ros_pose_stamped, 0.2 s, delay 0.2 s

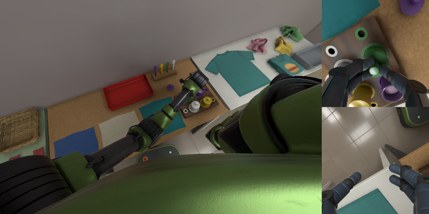R 223 -657 163, 0 0 -100, 32 95 0, 50, tips 0 -34 146, 12 33 147, -12 33 147. L 462 -316 99, 0 0 -100, 91 -43 0, 8, tips 0 14 144, 12 -11 146, -12 -11 146. Base. Camera 91 -19 795, 40 -10 -91, -25 -97 0
right_pose: {position: {x: 0.2234, y: -0.6566, z: 0.1633}, orientation: {x: 0.160, y: 0.987, z: -0.002, w: 0.002}}
right_gripper: {position: 0.0498}
right_thumb: {thumb_x: 0.0000, thumb_y: -0.0342, thumb_z: 0.1456}
right_index: {index_x: 0.0115, index_y: 0.0328, index_z: 0.1467}
right_middle: {middle_x: -0.0115, middle_y: 0.0326, middle_z: 0.1467}
left_pose: {position: {x: 0.4615, y: -0.3159, z: 0.0992}, orientation: {x: 0.844, y: 0.536, z: -0.002, w: 0.001}}
left_gripper: {position: 0.0075}
left_thumb: {thumb_x: 0.0000, thumb_y: 0.0137, thumb_z: 0.1443}
left_index: {index_x: 0.0115, index_y: -0.0107, index_z: 0.1463}
left_middle: {middle_x: -0.0115, middle_y: -0.0112, middle_z: 0.1462}
base: {forward: 0.0000, left: 0.0000, turn_left: 0.000}

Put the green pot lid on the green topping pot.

right_pose: {position: {x: 0.2233, y: -0.6565, z: 0.1634}, orientation: {x: 0.160, y: 0.987, z: -0.002, w: 0.001}}
right_gripper: {position: 0.0496}
right_thumb: {thumb_x: 0.0000, thumb_y: -0.0344, thumb_z: 0.1457}
right_index: {index_x: 0.0115, index_y: 0.0325, index_z: 0.1467}
right_middle: {middle_x: -0.0115, middle_y: 0.0323, middle_z: 0.1467}
left_pose: {position: {x: 0.4616, y: -0.3155, z: 0.0937}, orientation: {x: 0.844, y: 0.536, z: -0.002, w: 0.001}}
left_gripper: {position: 0.0000}
left_thumb: {thumb_x: 0.0000, thumb_y: 0.0056, thumb_z: 0.1412}
left_index: {index_x: 0.0115, index_y: -0.0041, index_z: 0.1436}
left_middle: {middle_x: -0.0115, middle_y: -0.0045, middle_z: 0.1435}
base: {forward: 0.0001, left: 0.0001, turn_left: 0.000}
